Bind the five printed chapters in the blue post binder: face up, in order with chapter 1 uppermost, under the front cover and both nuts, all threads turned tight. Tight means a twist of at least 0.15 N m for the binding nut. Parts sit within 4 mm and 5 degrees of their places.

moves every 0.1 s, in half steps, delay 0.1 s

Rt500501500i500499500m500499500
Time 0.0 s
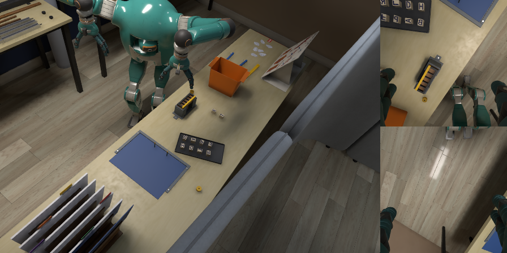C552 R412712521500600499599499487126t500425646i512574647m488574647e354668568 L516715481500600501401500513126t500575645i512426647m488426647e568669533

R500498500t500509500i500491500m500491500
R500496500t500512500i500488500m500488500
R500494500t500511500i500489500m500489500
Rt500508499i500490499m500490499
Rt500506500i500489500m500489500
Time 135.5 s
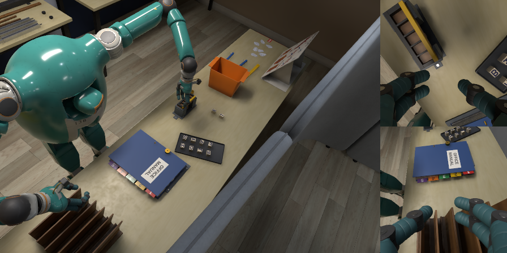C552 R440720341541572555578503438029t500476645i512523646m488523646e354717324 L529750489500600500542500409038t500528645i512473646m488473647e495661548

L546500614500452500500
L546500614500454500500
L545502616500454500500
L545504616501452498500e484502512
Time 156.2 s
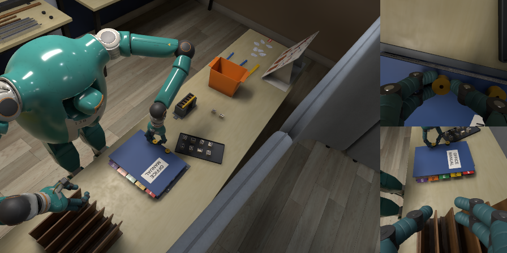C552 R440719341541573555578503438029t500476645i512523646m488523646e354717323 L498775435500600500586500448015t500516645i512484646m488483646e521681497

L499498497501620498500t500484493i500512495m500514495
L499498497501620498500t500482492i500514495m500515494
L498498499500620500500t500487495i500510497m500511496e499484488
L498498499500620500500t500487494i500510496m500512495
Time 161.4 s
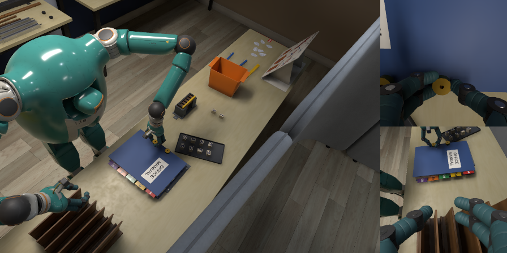C552 R440720341541573555578503438029t500476645i512523646m488523646e354717324 L496775435500600500429500570015t500516645i512485646m488484646e520670489

L505498502502618501500t500485493i500510496m500512495e497482488
L505498502502618501500t500495498i500504499m500504499
L504498502501604498500t500501500i500499500m500499500
L502498501501522498500t500503500i500499500m500498500e499494497
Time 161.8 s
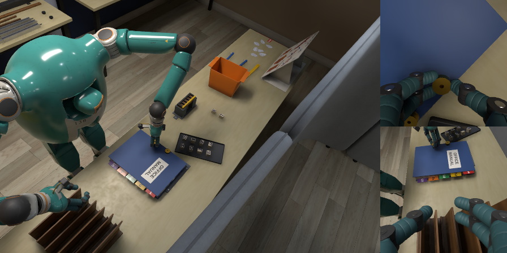C552 R440720341541573555578503438029t500476645i512523646m488523646e354717324 L497775436500600500508500600016t500517645i512484646m488483646e519667487

L500500500500432500500t500504500i500498499m500496500
L498500499500388500500t500504500i500497499m500496500
L498502499500380500500t500504500i500495500m500496500e503512508
L499502497497380501500
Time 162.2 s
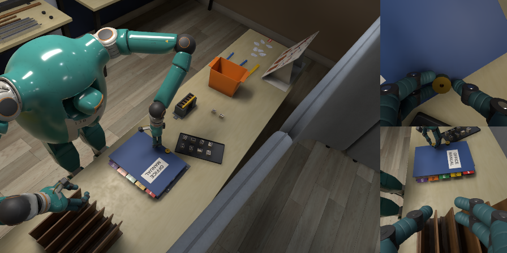C552 R440720341541573555578503438029t500476645i512523646m488523646e354717324 L497775436500600501462499592024t500521645i512481646m488479647e520668488

L499500497498382499500
L498500499500382500500t500501500e501512507
L499500497499380502500
L502500496499380502500
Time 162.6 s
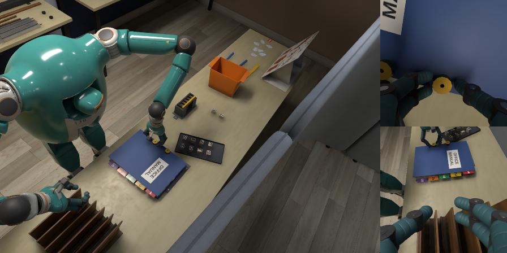C552 R440719341541573555578503438029t500476645i512523646m488523646e354717324 L497775435500600500404500529029t500523645i512477646m488477647e520671490

L501500498500380500500e502512505
L501500498500380500500
L501500498500382500500
L503500497498380499500e500512509
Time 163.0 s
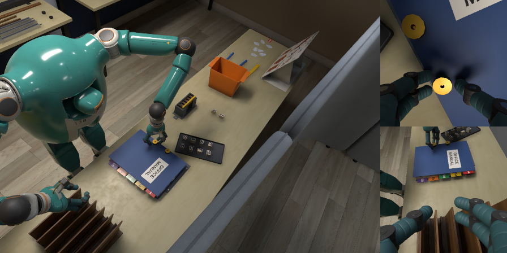C552 R440720341541573555578503438029t500476645i512523646m488523646e354717324 L497775435500600500418500443029t500524645i512477646m488477647e520674491

L503500499498380499500
L503500499500380500500
L502500501500382500500e501512507
L504500502500382500500
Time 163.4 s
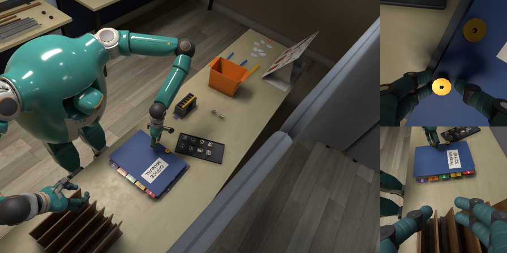C552 R440720341541573555578503438029t500476645i512523646m488523646e354717324 L497775435500600500493500400029t500524645i512477646m488477647e521677494

L502500501500380500500
L501500503500380500500e500510511
L501500503498380499500
L501500503498382499500
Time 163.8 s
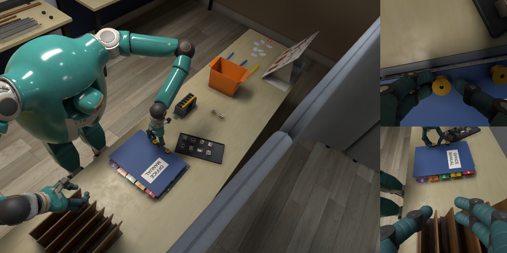C552 R440719341541573555578503438029t500476645i512523646m488523646e354717324 L498775435500600500574500432029t500524645i512477646m488477647e521680496

L498502504499382502500e500512509
L499500502499380502500
L499498502500380500500t500497500i500504500m500504500
L499498502500380500500t500496500m500505500e500512509
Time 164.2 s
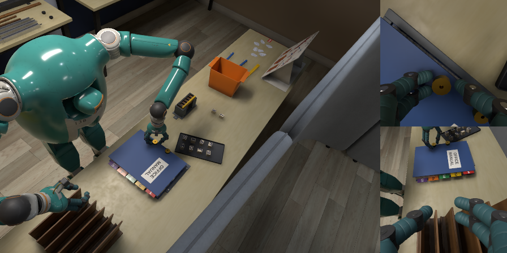C552 R440720341541573555578503438029t500476645i512523646m488523646e354717324 L498775436500600500599500515029t500523645i512477646m488477647e520683498

L499500502500388500500i500504500m500505500
L499500502500430500500t500496500i500504500m500505500
Lt500496500i500504500m500505500
L500500500500496500500i500499500m500500499
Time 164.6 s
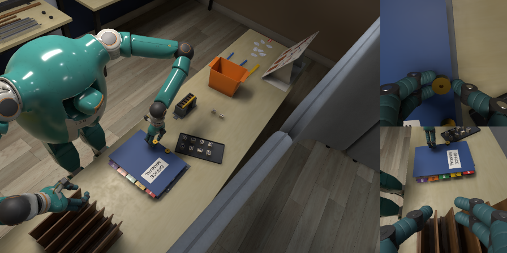C552 R440719341541573555578503438029t500476645i512523646m488523646e354717323 L497775436500600500570500571020t500519645i512482647m488481647e520685500

Lt500501500i500501500m500502499
Lt500493497i500507497m500508497
L500502500500508500500t500485494i500514495m500516495
L503500499500550500500t500475487i500521491m500523490
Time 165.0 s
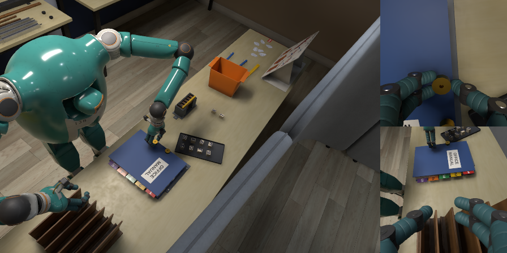C552 R440720341541573555578503438029t500476645i512523646m488523646e354717323 L497775436500600500570500571017t500517645i512483646m488482647e520685500

L503500499500594500500t500471483i500524489m500526488e501484494
L503500499500616500500t500471483i500523490
L501498498500620500500t500472484m500526488
L501498498501620498500e500482489
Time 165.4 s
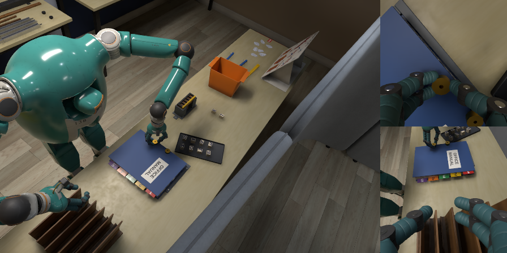C552 R440719341541573555578503438029t500476645i512523646m488523646e354717324 L498775435500600500600500510013t500515644i512485645m488484646e520683498

L501498498501620498500
L499498497500620500500
L499498497500620500500e501484487
L499498497501620498500
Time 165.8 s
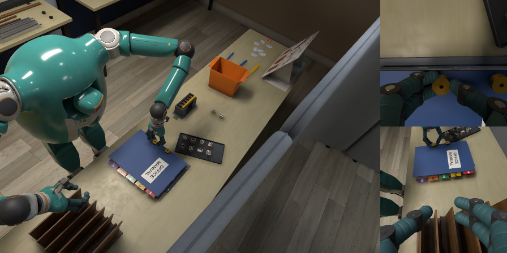C552 R440720341541573555578503438029t500476645i512523646m488523646e354717324 L498775435500600500570500429013t500515644i512486645m488484646e521681496

L498498499501620498500
L498498499500620500500e500484491
L498498499500620500500
L497498501500620500500
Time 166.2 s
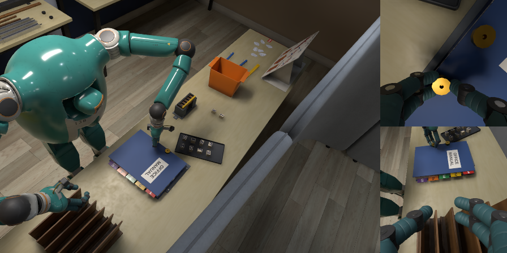C552 R440719341541573555578503438029t500476645i512523646m488523646e354717324 L497775434500600500488500401013t500515644i512486645m488484646e521677494

L499498502500620500500e500482491
L499498502500620500500
L499498502500620500500
L499498502500620500500e497482492
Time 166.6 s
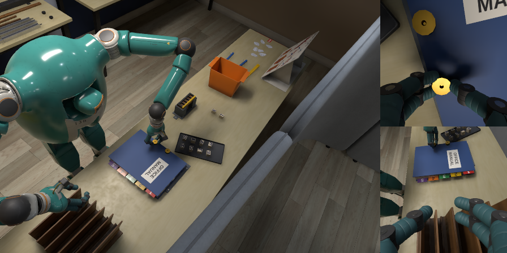C552 R440720341541573555578503438029t500476645i512523646m488523646e354717323 L497775435500600501415500447013t500515644i512486645m488484646e521674491

L501498503500620500500
L501498503500620500500
L501498503500620500500e499484493
L503498503500620500500
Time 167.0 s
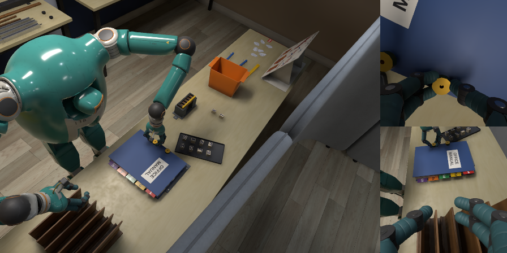C552 R440720341541573555578503438029t500476645i512523646m488523646e354717324 L496775435500600500406500534013t500515644i512486646m488484646e520672490

L503498503500620500500e497482492
L504498502500620500500
L504498502500620500500t500478489i500517493m500520491
L504498502500620500500t500492497i500506498m500507498e497482488
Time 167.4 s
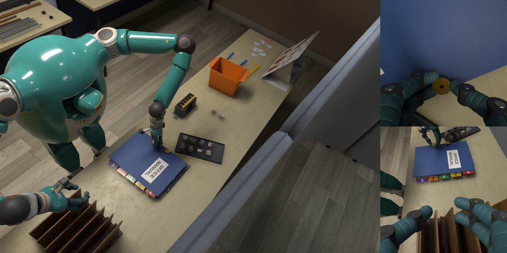C552 R440719341541573555578503438029t500476645i512523646m488523646e354717324 L497775436500600500468500595013t500515644i512486646m488484646e520668488

L504498500501604498500t500501500i500499500m500499500
L502498501501520498500t500502500i500498500m500498500
L500500500500432500500t500503500i500497500m500497500
L498500499499388502500t500503500i500497500m500496500
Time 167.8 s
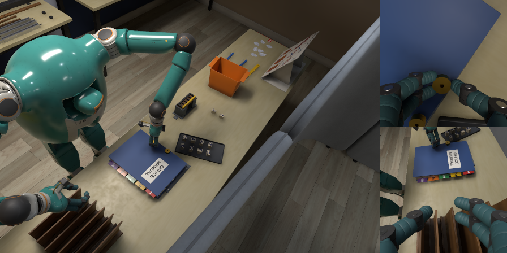C552 R440720341541573555578503438029t500476645i512523646m488523646e354717324 L497775436500600500507500600018t500518644i512483646m488482647e519666487

L498500499499380502500t500503500e501512507
L498502499500380500500i500499499
L497500497500380500500i500498500m500498500
L497500497499380502500t500502501i500497501e503514508
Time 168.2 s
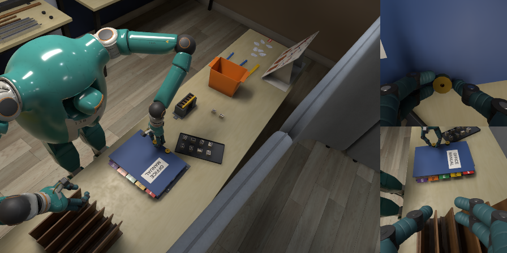C552 R440720341541573555578503438029t500476645i512523646m488523646e354717324 L497775435500600500427500568024t500521644i512480646m488479647e520669489

L501500498499380502500t500502501i500497501
L501500498500380500500t500502501
L501500498500380500500e501514507
L501500498500380500500t500501500
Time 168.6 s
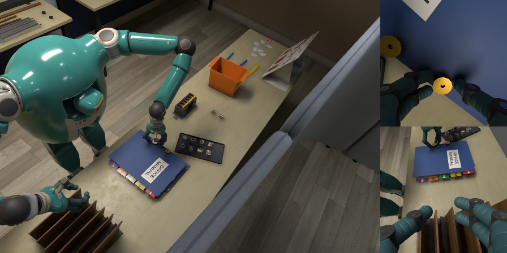C552 R440720341541573555578503438029t500476645i512523646m488523646e354717323 L497775435500600500401500486028t500523645i512478647m488478647e520672491

L503500499500380500500t500501500
L503500499498380499500e500512509
L503500499498380499500
L503500499500380500500
